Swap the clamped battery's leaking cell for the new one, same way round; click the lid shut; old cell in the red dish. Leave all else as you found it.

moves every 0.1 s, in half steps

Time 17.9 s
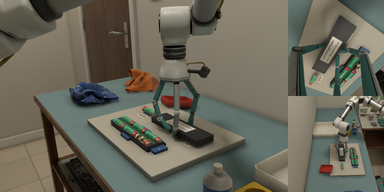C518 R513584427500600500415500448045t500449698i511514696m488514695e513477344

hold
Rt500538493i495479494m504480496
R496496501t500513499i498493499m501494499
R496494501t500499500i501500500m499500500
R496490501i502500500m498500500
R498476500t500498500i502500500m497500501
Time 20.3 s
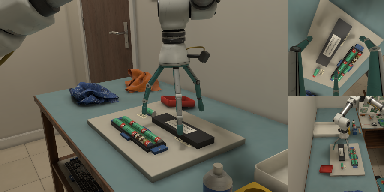C518 R512574427500600500415500448175t500403699i583548699m417548699e511473343

R496498499500498500500t500510500i492495500m508496500
R494498499t500513500i489494500m511494500
R494498499t500513500i490494500m510494500
R492498497500498498500t500513500i490494500m510494500
R492498497t500513500i490494500m510494500
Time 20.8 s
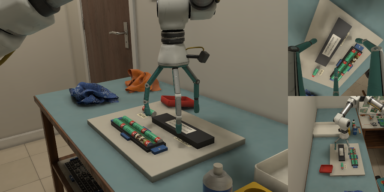C518 R512574427500600500415500447150t500419699i571541700m430541700e511472342

R489498495500496498500t500513500i490494500m510494500
R489498495t500513500i490494500m510494500
R487500496500496500500t500513500i490494500m510494500
R487500496500496500500t500513500i490494500m510494500
R485500496500496500500t500513500i490494500m511494500
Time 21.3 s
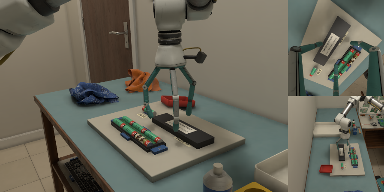C518 R510575426501600500417500445107t500443699i553531699m447530699e511472342

R485500494500496498500t500512500i489494500m511494500
R483500494500494498500t500512495i489494500m511494500
R481500493500494498500t500512485i490494499m510494497
R481500493500494500500t500512475i490494488m510494487e503510490
R481500493500494500500t500512474i490494479m510494478
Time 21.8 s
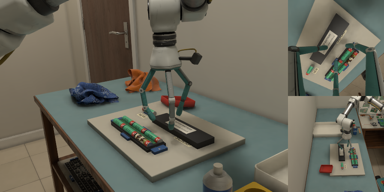C518 R507575424502600500419501442066t500464684i536521697m465520695e511472341

R479500491498494498500t500510483i489494471m510494472
R477500491498492498500t500504493i491495479m509495480
R477500491498492498500t500503499i498499489m503499490
R476502489500492498500i498499497m502499498
R476502489500492498500t500501499i497498499m502499499
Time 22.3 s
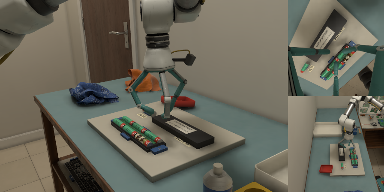C518 R503576422502600499422501437042t500474668i525514667m476514667e511472340

R476502489500492498500t500503498i493496498m506496498
R476500489500492498500t500501500i499500500m501499500
R476502489500492498500t500500501i501501501
R476500489500492500500
R477502491500492500500
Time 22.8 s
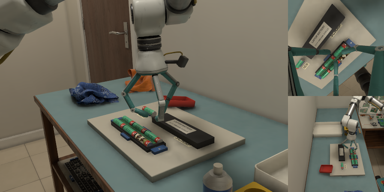C518 R499577420504600499426502433037t500475667i522513667m479512667e510471339

R477500491500492498500
R476502489500492498500
R476500489498492498500e501504494
R476502489498494498500e503508494
R477502491500494498500
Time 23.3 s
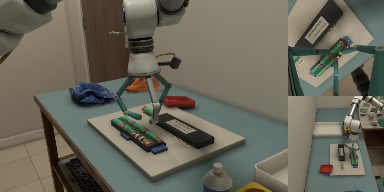C518 R494577417505600499430502429037t500475667i522513668m478512667e510471339

R477502491500492498500
R479500491500492498500
R479502491
R481502493500494500500
R481504493500494500500
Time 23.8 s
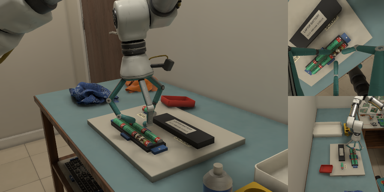C518 R490578415506600499434503425037t500475667i522513668m478513667e510471338

R483506494500494498500
R485508494500496498500
R487508496500496498500
R490508497
R492510497
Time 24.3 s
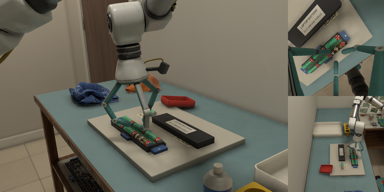C518 R488580414507600499436504423037t500475667i522513668m478513667e510471339

R494510499
R496510499
R496508499
R496508501
R496508501
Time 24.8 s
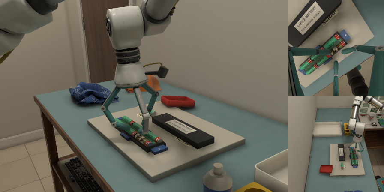C518 R487583414507600499437504423037t500475667i522513668m478513667e510471340

R498510500
R498510500
R498508500
R498506500
R498504500
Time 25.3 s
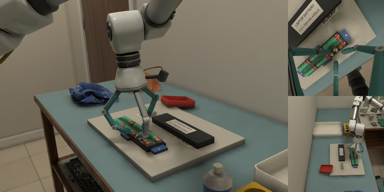C518 R487585414507600499436503423037t500475667i522513668m478513667e511472341

R498504500
R498504500
hold
hold
R496498501
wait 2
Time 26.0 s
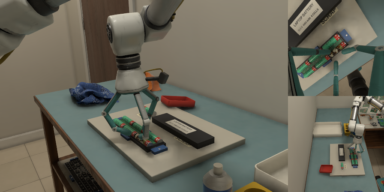C518 R487586414507600499436504423037t500475667i522513668m478513667e511472341

R496506503500498500500
R496512503
R496516503
R496516501
R496512501
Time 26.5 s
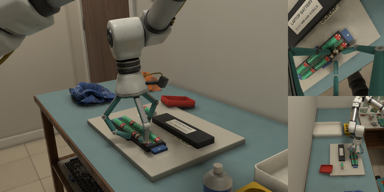C518 R487589414507600499437503422037t500475667i522513668m478513667e512473343

hold
R498502500
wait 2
Ri501499500
Rt500503500i498498500m502499500
Rt500505500i496497500m504498500
Rt500505500
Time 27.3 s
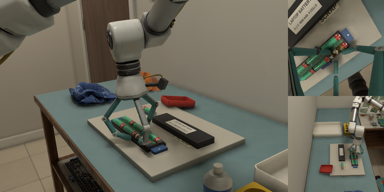C518 R487590414507600499437503422034t500478667i520513668m480512667e512474343

Rt500505500i496497500m504498500
Rt500499500i496496500m504498501
Rm504498501
Ri496496499m504497500
Ri496496500m505497500
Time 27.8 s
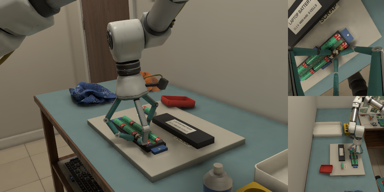C518 R487590414507600499437504422026t500478668i516511668m486508668e512474343

Ri496496500m505497500
Ri496496499m504497500
Ri495495499m505497500
Rm505497500
Ri496495499m505498500
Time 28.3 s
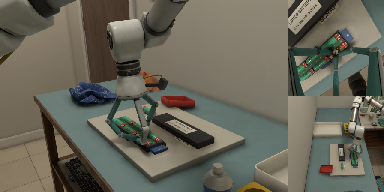C518 R487590414507600499437504422017t500477668i511509669m493504668e512474343

Ri496495499m500500499
Ri496495499
Ri496495499m499500499
Ri496495499
Ri496494499
Ri496494499
Rt500504498i496494496m504497498
Rt500505497m505497497
R498500502i496494495
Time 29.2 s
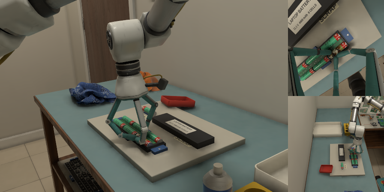C518 R487590414507600499437504422011t500479667i504506668m494504667e512474343

Rt500505498i496494496m506497497
Ri495494496m506496497
R498500502t500506498i495493496m507495496
R498500502498500500500i494493495
Rt500507497i493493495m508494495
R498502500
Rt500508496i492492494m510493494
hold
Rt500510496i491491494m511492493
Rt500510495i491491493m512492492
hold
R498504500t500512495i490490493m514491491
Rt500512494i489490492m514491490
Rt500513494m515490490
Ri487489489m516490489
R498504500t500514493i486488489m516489488e503512495
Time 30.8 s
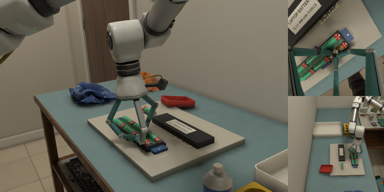C518 R487590414507600499437503422010t500479666i503506667m494504666e512474344

R498506500
Rt500515492i485487488m518488487
hold
Rt500516492i484487487
R498506500t500517492m519487486
Rt500517491i483486486m520487485
hold
Rt500518490i482485485m521486484
Rt500519490i481485484m522486483
hold
Rt500520489i480484483m523485482
R498500500
R498496500
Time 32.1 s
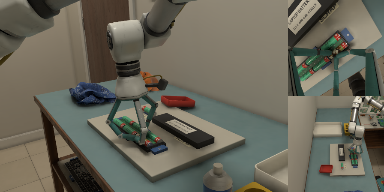C518 R487590414507600499437503423010t500479666i502506666m494504666e512475343

R498490500
R498484500
R496480501
R496478501
R496470501t500519490i481486485m521487485
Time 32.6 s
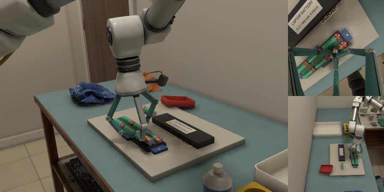C518 R487587414507600499437503422009t500479666i503505666m495504666e512473343

R496460501t500515493i486488489m516490489
R496452501
R496452501
R498466500
hold
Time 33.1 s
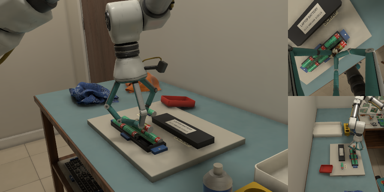C518 R487579414506600499437503422009t500479666i503505667m495504666e510469340

R498494500
Rt500515493
hold
hold
R498498498
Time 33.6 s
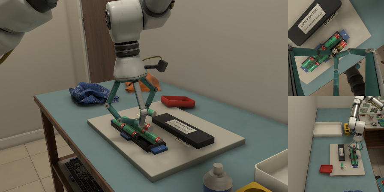C518 R487579414506600498437503422009t500479667i503505667m495503666e510469339

R499498496 B500502501
R501498492e503514481 B501503501
R503498490 B501504502
R502498488500502500500 B501505502
R504498483 B501506503
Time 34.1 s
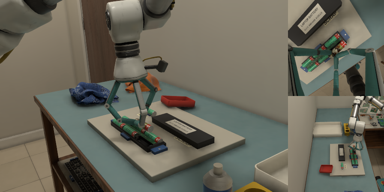C518 R487579414506600499437503422009t500479667i503505667m495503666e509471339

R505496479 B502507503
R507496477500502498500 B502508504
R509498473 B503509505
R508498471500502498500 B503510505
R512498468500502500500 B503511505
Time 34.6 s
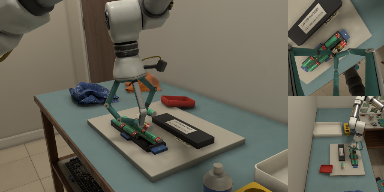C518 R486579415507600499437503422009t500479667i503505667m495503666e507472338

R514498466500504500500 B502511505
R514498462 B503512506
R514498460 B503513507
R516498458498502500500 B504514507
R516496456498504500500m516490488e489538431 B504515507
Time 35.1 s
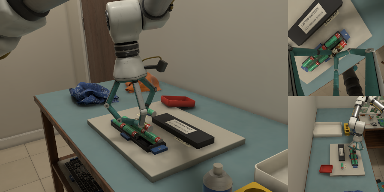C518 R487579415506600499437503422009t500479667i503505667m495503666e504475336

R518496454e487542425 B504515507
R518498452500504498500e483544423 B503516508
R518498450500504498500 B504516508
R518498448 B504517508
R518498448498504500500 B504517508
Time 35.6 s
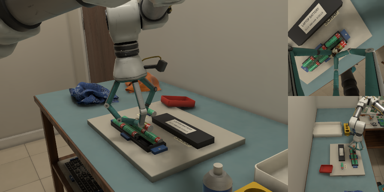C518 R487579415507600499437503422009t500479667i503504667m495503666e498483332

R518498447498504500500 B504517509
R521496447498504500500 B505517509
R521498447500504498500 B505518509
R521498445500506498500 B504518509
R520498445 B504518509
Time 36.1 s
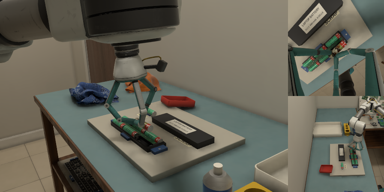C518 R486579415507600499437503422009t500479667i503504667m495503666e489496328

R520496445498504500500 B504518509
R520498447498504500500t500514494m517490487 B505518508
R521498447 B504517508
R519498448500504498500 B504517508
R519498448500504500500t500515493m515491489 B504517509
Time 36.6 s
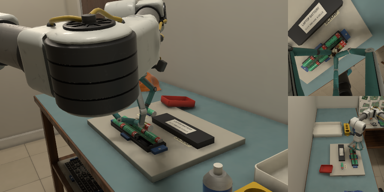C518 R486579415507600499437503422009t500478667i504504666m495503666e478515328

R520498448 B504516508
R520498452498504500500 B504516508
R518498452498504498500 B504515507
R516496454498504498500 B504515507
R515496456498504498500 B504514507
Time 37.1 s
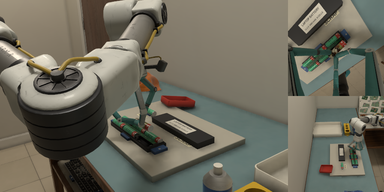C518 R487579415507600499437503422009t500478667i504504666m495503666e467530332

R515498456 B503514507
R513498460500504500500 B503513506
R513498462 B503512506
R513496464500504500500 B503511506
R513498466 B502510505
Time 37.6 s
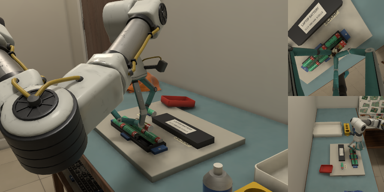C518 R487579415506600499437503422009t500478667i504504666m495503666e457538336

R509498470 B502509504
R507498474498502498500 B502508504
R507498478 B502507504
R507496480 B502506503
R505496482500502500500 B502506502
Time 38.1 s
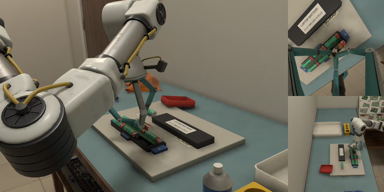C518 R487579414507600498437503422009t500478667i504504666m495503666e452541339

R503496486e486506491 B501505502
R503496490e489502489
B500502501
R500498496
hold
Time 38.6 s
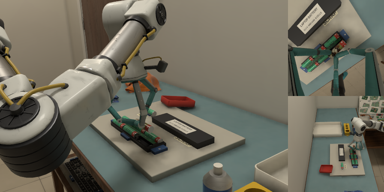C518 R487579414506600498437503422009t500478667i504504666m495503666e450541340

hold
hold
R503498512500494500500e508484498
R510496529500486502500e526466506
R525496554500472506500e553442519
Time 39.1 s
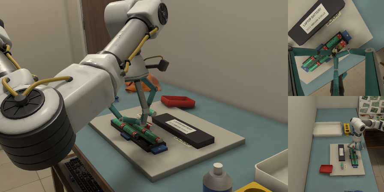C518 R488579417506600498441502419009t500478667i504504666m495503666e452538340

R535498576502460508500
R548498601501448510500
R555498618501440512500i484489488m517490487
R558496626499434512500t500517491i482488485m519489485
R560498628497432512500t500513492i477491485m523492485
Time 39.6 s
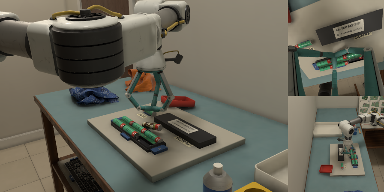C518 R498579439497600498478497403001t500490662i504498665m495497664e472514353

R560496630497432512500t500513492i476491484m524492484e581334647
R551498611497444510500t500498506i498504503m503504503
R530498572500464506500t500498506
Rt500499505
Rt500503501
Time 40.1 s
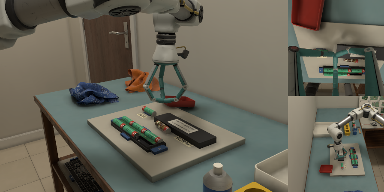C518 R506579456493600494509494401001t500489667i505502669m495500668e483489377

Rt500505500
R498498500t500505500
R496498502500496500500t500498500i504503498m496504499
R494496502500486500500t500492500i509505499m491507499
R492496505500470498500t500486500i513507499m486509499
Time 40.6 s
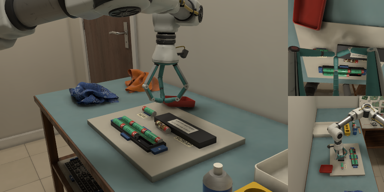C518 R506579456493600494513495401012t500487668i510506668m490506668e483489377

R487496511502448498500t500484500i515509500m485509500
R483496517502428498500
R479498519504412498500
R479498521504402498500i502501500m498501500
R479498521506400498500e502504502
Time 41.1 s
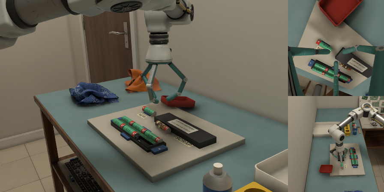C518 R503579460498600494565496424040t500473668i523514668m477513668e484487379

R479496521504398498500e502504502
R479498521504398500500e502506500
R479496521504398500500e502506500
R479496521506398502500
R479498519504400502500
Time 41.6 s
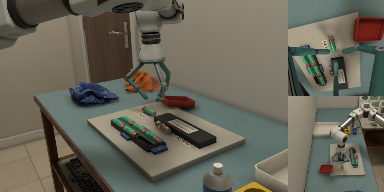C518 R499579465502600497599498489041t500473668i523514668m477513668e484488380

R481500521504400502500
R483504521504404502500
R483510519504414504500
R487516513502432504500
R492526507500458502500e506514506
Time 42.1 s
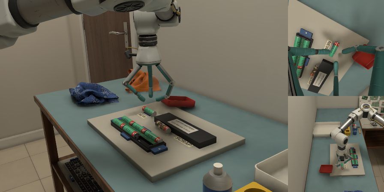C518 R496581469500600500587500550041t500473668i523514668m477513668e485487382

R494530504
R496522500
hold
hold
hold
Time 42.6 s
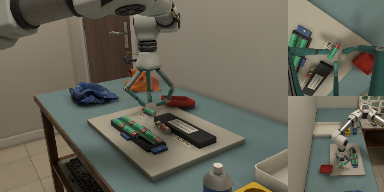C518 R496585469500600500584500554041t500473668i523514668m477513668e485489383

R496508498502502500500
R496518494502506500500
R494526494
R496528496
R496520500
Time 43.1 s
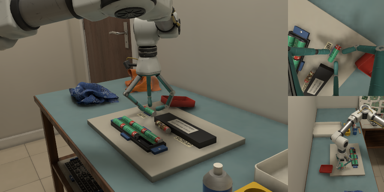C518 R496590468500600500586500552041t500473668i523514668m477513668e486490383

hold
R498500500
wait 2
R498498500t500505500i496497500m505497500
hold
R498500500t500505500i496497500
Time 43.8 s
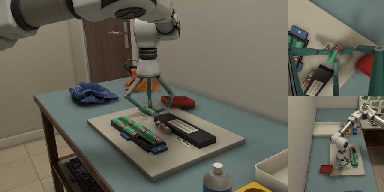C518 R496591468500600501586500552033t500477668i520511668m480511668e486490383

Rt500505500i495498500m505497500
Rt500505500i495498500
Rt500505500i495498500m505497500
Rt500499500i496497500m505497500
Ri496497500
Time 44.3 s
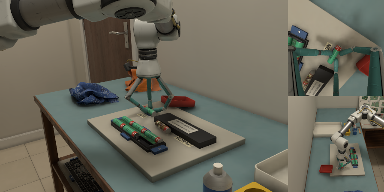C518 R496591468500600501585500552021t500481668i514509668m486509668e486490383

Ri496497500m505497499
Ri500499499m505497499
Rm505497499
Rm504496500
Rm504496499
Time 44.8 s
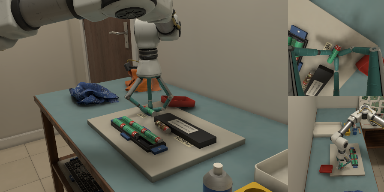C518 R496591468500600501586500552018t500479668i512507667m491507668e486490383

Rm504495499
Rm505495499
hold
Rm505495499
Rt500503499i498499500m502496497
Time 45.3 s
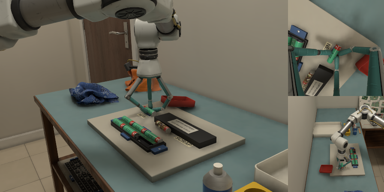C518 R496591468500600501586500552016t500479668i513507667m494506669e486490383

Rt500505497i495498498m504494495
Rt500508496i493496496m507493493
hold
R496494500
R496482500i497496498m506492495
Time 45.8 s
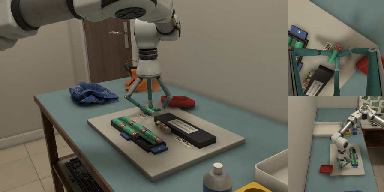C518 R496591468500600500586500552012t500481667i509506665m496507668e486490383

R496466500i498496499
R496448498500504498500
R496442494500510500500m503492496
R495450482500530500500
R494466468500552500500
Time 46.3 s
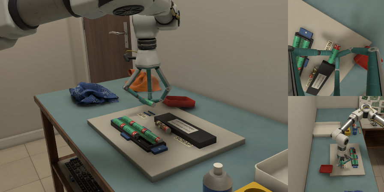C518 R496582467500600501588500547012t500481667i509506666m497507668e484489380

R491480449500578500500
R490490439500594500500
R488496431500606500500m503491496
R488498429498612502500
R488498427498614502500
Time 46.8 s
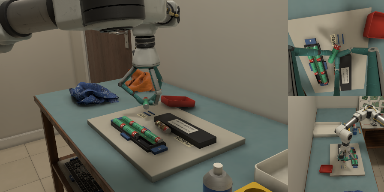C518 R494580455500600501598500481012t500480667i509506666m497506668e480497366

R488498429498616502500
R486498429500614500500e460588431
R486498429500616500500e454586435
R486498427498614500500m502490496
R486498427498616500500
